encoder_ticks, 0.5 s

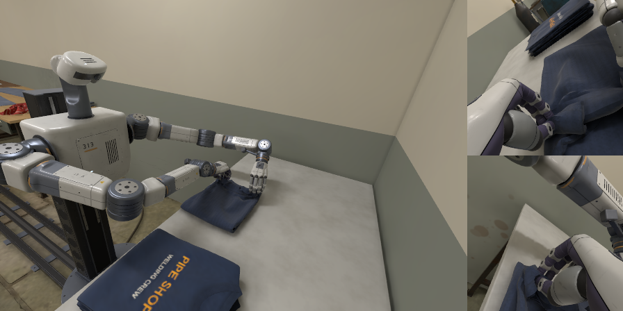R joints 77 -15 -93 69 69 -25 10, 449 373 52, 8 41 -91, 15 90 42, 0, tips 16 43 122, 21 58 126, 4 58 126, -13 52 122, -28 54 109. L joints 68 48 -55 48 119 -88 -84, 626 360 50, 4 -25 -97, -17 95 -26, 0, tips 16 -44 122, 21 -59 125, 5 -58 125, -13 -54 122, -28 -55 109. Torso joints 582. Base. Camera 857 -455 615, -35 83 -42, 90 42 8
2928,1880,992,2837,2830,1768,2167,0,16,43,122,21,58,126,4,58,126,-13,52,122,-28,54,109,2820,2591,1419,2593,3399,1048,1093,0,16,-44,122,21,-59,125,5,-58,125,-13,-54,122,-28,-55,109,582,0,0,2048

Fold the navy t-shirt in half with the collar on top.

2922,1877,990,2828,2839,1774,2157,0,18,62,114,20,43,120,4,51,122,-12,51,122,-28,54,109,2818,2590,1420,2588,3398,1047,1086,0,18,-62,114,20,-45,120,5,-51,122,-13,-53,122,-27,-56,109,582,0,0,2048
